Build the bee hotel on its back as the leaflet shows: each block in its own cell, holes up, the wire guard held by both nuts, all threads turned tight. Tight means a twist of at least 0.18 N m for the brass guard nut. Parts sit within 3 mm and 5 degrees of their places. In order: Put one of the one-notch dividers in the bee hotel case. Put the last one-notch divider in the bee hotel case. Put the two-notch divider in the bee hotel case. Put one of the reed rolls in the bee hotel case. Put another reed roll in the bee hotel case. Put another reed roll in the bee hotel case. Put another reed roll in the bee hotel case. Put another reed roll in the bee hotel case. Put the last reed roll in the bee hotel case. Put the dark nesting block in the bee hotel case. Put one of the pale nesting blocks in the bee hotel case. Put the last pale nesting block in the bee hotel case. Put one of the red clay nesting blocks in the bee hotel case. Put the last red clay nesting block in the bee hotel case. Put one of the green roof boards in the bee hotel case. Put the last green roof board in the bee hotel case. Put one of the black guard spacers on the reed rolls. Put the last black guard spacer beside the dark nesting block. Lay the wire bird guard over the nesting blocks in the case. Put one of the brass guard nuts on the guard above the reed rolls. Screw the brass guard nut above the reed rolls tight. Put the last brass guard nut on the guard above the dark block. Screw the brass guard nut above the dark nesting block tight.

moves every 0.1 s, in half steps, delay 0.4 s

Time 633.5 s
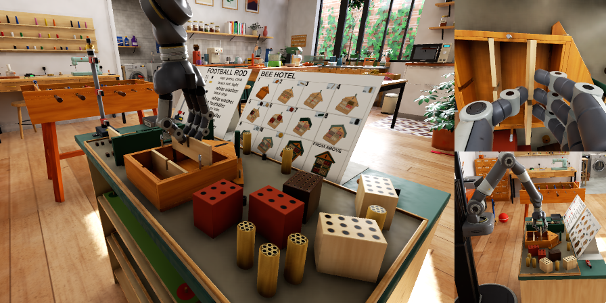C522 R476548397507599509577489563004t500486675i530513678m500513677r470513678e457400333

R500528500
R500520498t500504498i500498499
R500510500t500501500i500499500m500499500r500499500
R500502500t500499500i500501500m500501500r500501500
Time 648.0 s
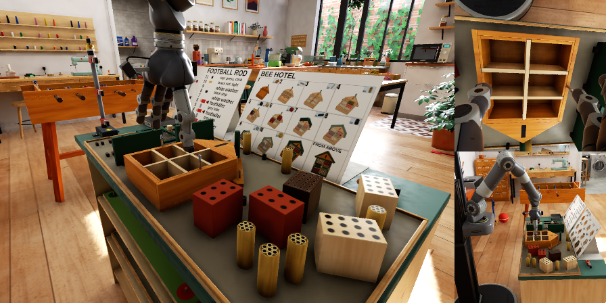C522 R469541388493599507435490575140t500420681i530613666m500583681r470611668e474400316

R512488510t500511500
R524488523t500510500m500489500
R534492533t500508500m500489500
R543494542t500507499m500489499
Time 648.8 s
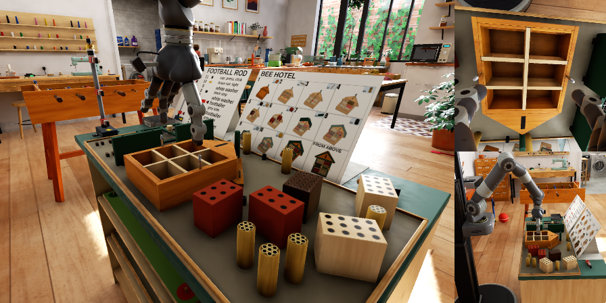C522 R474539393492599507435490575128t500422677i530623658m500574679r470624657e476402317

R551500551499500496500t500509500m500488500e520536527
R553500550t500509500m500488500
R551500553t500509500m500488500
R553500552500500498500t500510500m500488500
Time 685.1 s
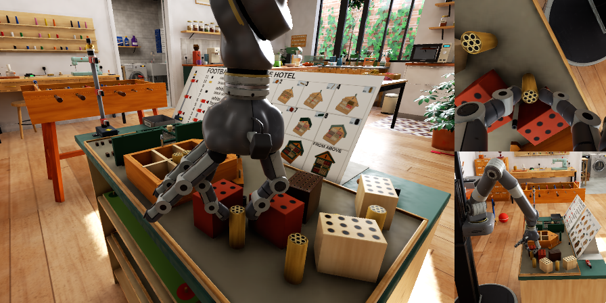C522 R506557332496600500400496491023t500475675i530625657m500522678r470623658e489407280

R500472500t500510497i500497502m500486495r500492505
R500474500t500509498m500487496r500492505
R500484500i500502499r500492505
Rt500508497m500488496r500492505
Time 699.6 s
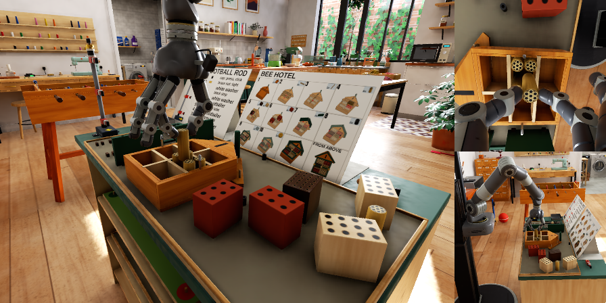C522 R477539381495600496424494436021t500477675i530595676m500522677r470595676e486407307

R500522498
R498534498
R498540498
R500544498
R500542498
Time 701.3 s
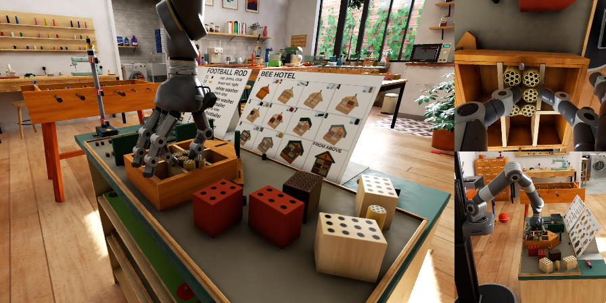C522 R476554380495600496424493436027t500474676i530595676m500525678r470595676e491415314

Ri500510492r500512491
Ri500507494
R500498500t500498500m500502500r500502498
R500484500r500502498
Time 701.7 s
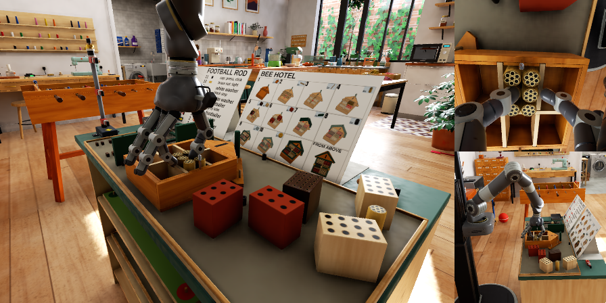C522 R476554380495600496424493436030t500472676i530611668m500526678r470610669e491415314

R502466500500502500500i500501499
R515452492500510500500r500504496
R532450483500520500500
R547464474500530500500
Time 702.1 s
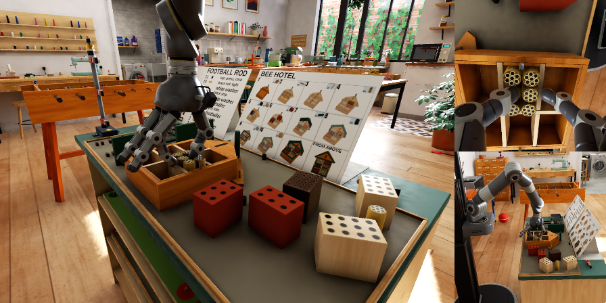C522 R476554380495600496424493436032t500471676i530623658m500527678r470622659e491415314

R556482469500534500500
R558494469500536500500r500504496
R556496469500536500500e507500467
R554498471500534500500
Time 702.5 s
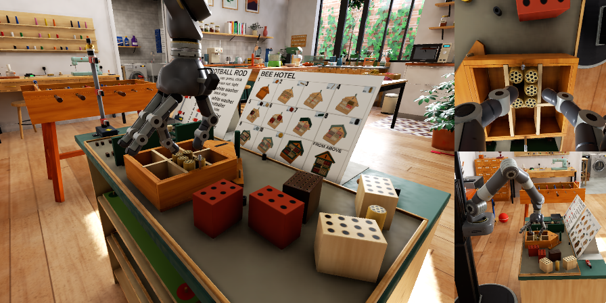C522 R480545378495600496419494442035t500470676i530624657m500528678r470622659e488409308

R552500471500534500500
R550500472500536500500
R548500472500536498500
R546500472500536498500
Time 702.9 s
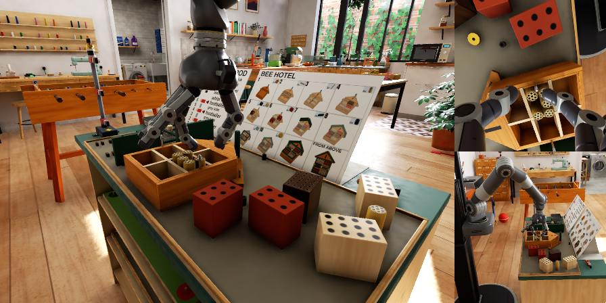C522 R492542371494600498406494467035t500470676i530624657m500528678r470622660e488407299

R548500472498536500500
R547500474500534500500
R547500474500534498500
R545500475500536498500
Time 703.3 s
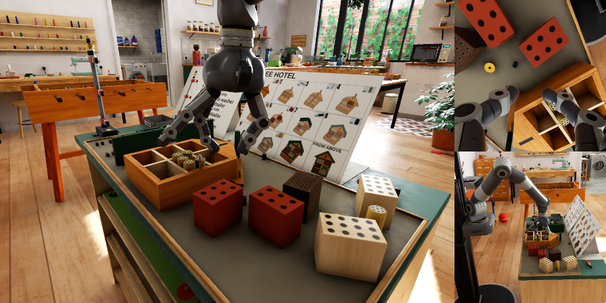C522 R504542365494600500400494494035t500470676i530624657m500528678r470622660e489407294

R545500475500536500500
R547500474500534500500
R547500474500534498500
R545500475500536498500
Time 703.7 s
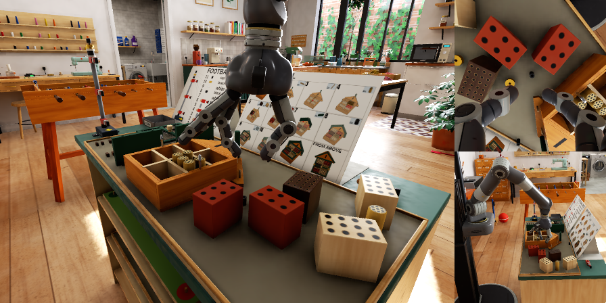C522 R514542359494600501403494522035t500470676i530624657m500528678r470622660e489407291

R545500475500536500500
R547500474500534500500
R548500472498534498500
R549500474500536498500
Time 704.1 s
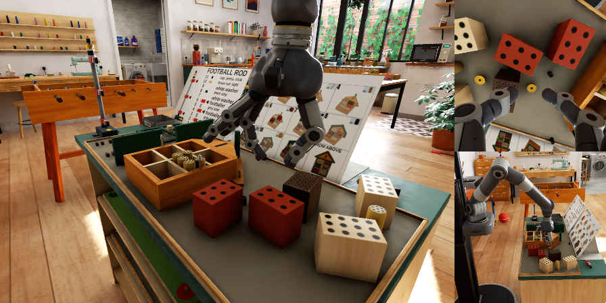C522 R525542353495600503412494547035t500470676i530624657m500528678r470622660e490407289

R549500474500536500500
R550500472500536500500e512514488
R552500470500536498500
R554502469500534498500
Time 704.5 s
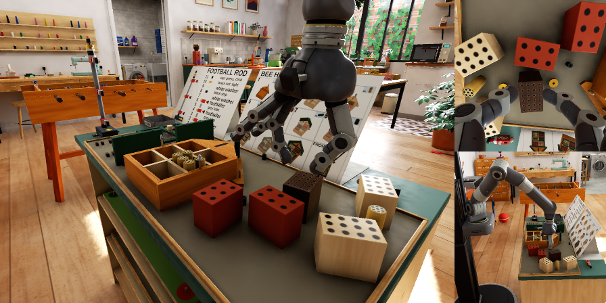C522 R535542348496600503429495570035t500470676i530624657m500528678r470622660e491408287

R556504471498534500500
R556510469498534500500
R552516471500530498500
R537518478500524498500
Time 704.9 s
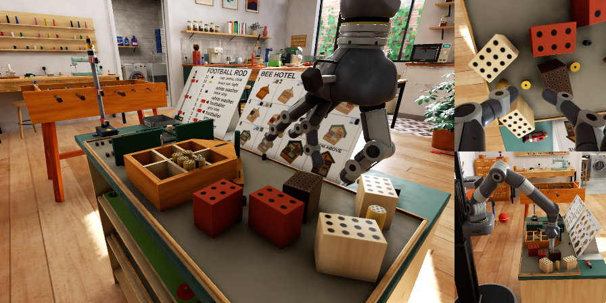C522 R547542341498600504452495587035t500470676i530624657m500528678r470622660e493411285

R522520486500516498500
R510512496
R502504500500502500500
hold
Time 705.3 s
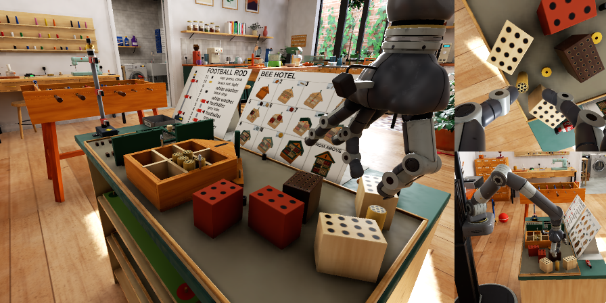C522 R559545335498600504476496597035t500470676i530624657m500528678r470622660e497416285

R500500498
hold
hold
R500508502t500502499m500497499r500503498
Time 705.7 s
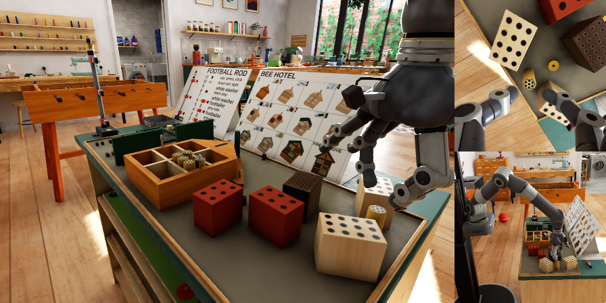C522 R562547333499600504483496598035t500470676i530624657m500528678r470622660e499418285

R500520502t500506499i500497503m500492498r500501499
R500532500t500502500i500500501m500497500r500502498
R498538500t500506499i500496504m500492498r500498502
R498534502t500499500i500501499m500503501r500502499
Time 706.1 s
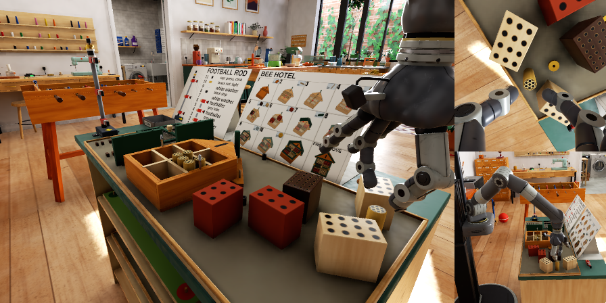C522 R562547333499600504483496598035t500470676i530624657m500528678r470622659e499418285

R500526500500500498500
R500514500i500504496
Ri500504496
Rt500499501
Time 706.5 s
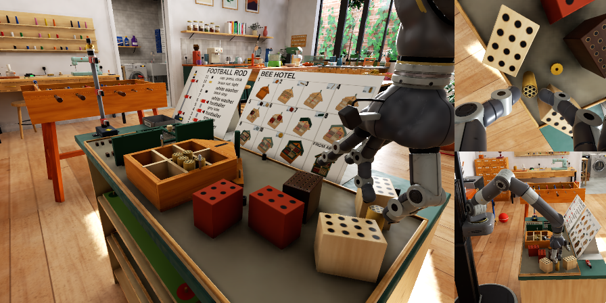C522 R562555333499600504483496598024t500474675i530622660m500521676r470623658e501421286

Rt500503501i500503497m500497501
Rm500496500
Rt500501500m500499500
Rt500505499i500503498m500493498r500499500
R500498500t500502500i500504496m500498500r500501499
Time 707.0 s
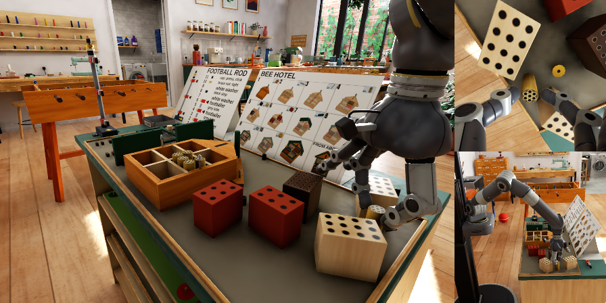C522 R562557333500600504483496598030t500472675i530622660m500526678r470624658e503423286

R500488500t500504499i500503497m500495499r500501499
R500476500t500507498i500496503m500490497r500499501
R500472500t500508497i500492506m500487495r500494505
R500474500t500507498m500490497r500491507
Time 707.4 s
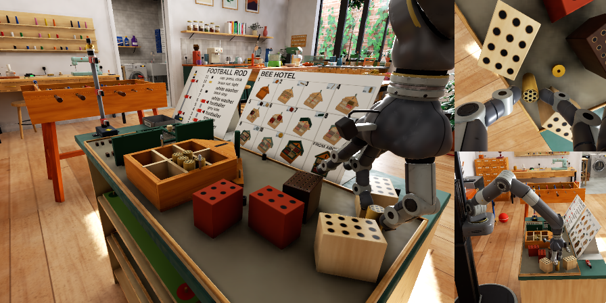C522 R562557333500600504483496598025t500474676i530621661m500523678r470624658e502423286

R500484500i500492506m500491497r500491507
Rt500506499i500492505m500492498r500493505
Rt500505499i500492505m500493498r500495503
R500500500i500492505r500498501
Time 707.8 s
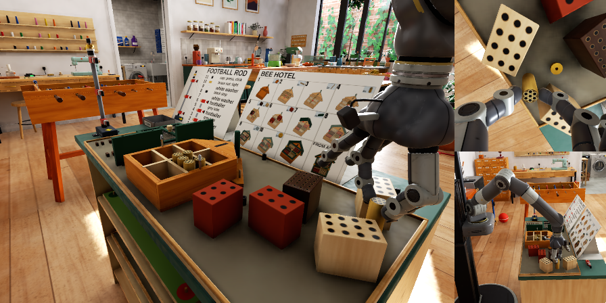C522 R562553333500600504483496598021t500476676i530620661m500521678r470620662e501421286

R500496500t500503499m500495499r500499501
R498482500500496500500m500496499r500499500
R494464503500490500500t500502499i500502499m500497499r500502498
R483442511500482500500i500506497m500497499r500506496
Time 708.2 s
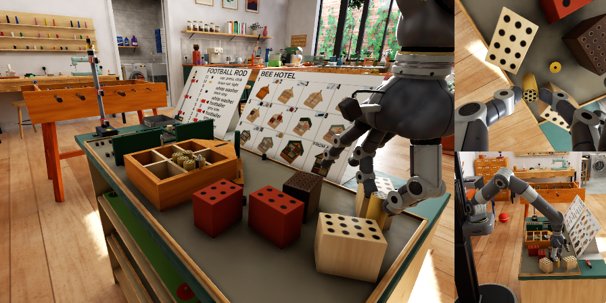C522 R562551333500600504483496598021t500477676i530610668m500521678r470610669e500419286

R469428521500476500500t500501499i500509495m500498499r500506496
R447434535500472500500i500508495r500504497e463456494
R428452546500468502500t500502500m500496499r500505496e464462500
R419474551500466502500t500504499i500500499m500493498r500506495e469468511
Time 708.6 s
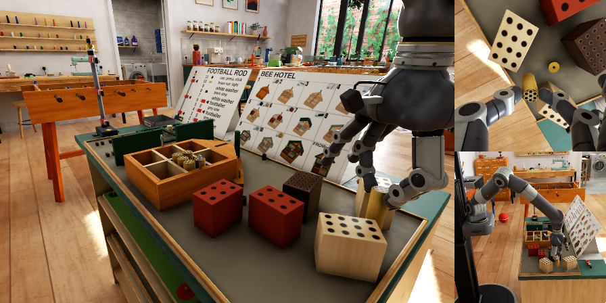C522 R562547334500600504479496598022t500476676i530605671m500522678r470608670e498417285

R415490554500464502500t500506498i500496503m500491497r500503497e474476516
R417498554500464502500i500492505r500497502e480482517
R417500554500464502500t500505499i500492505m500494498r500492505e484486517
R419500551500464500500t500504499r500492505e485486519
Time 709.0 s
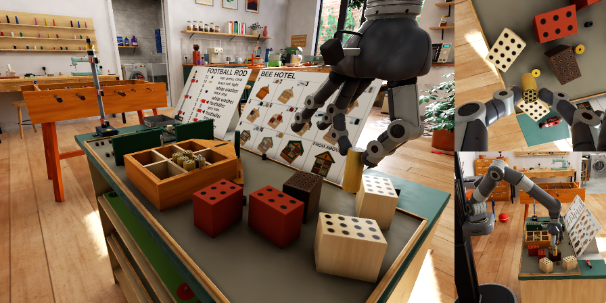C522 R550533341499600504459496591023t500476676i530615665m500522678r470612667e490408284

R419500551500466500500i500496502r500493504e487490520
R419498551500466502500i500498501r500495503e487492520
R419500551500464502500i500500501m500495499r500498502
R417500554500464502500i500502499r500500501
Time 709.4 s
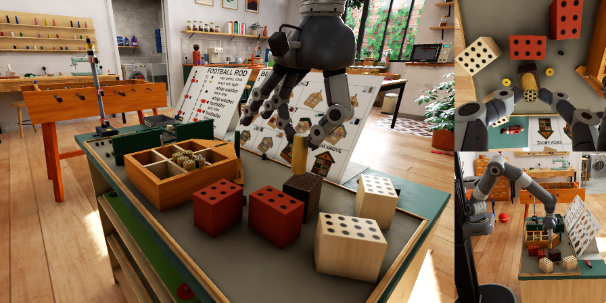C522 R534532351498600504438495578021t500476676i530610669m500521678r470614665e485403288

R416500556502464502500t500503499i500502499r500501499
R413500554502466502500i500502498m500495498r500502498
R413502554500468502500i500503498m500496498r500503497
R417504554500472500500t500502500i500504497m500496499r500505497
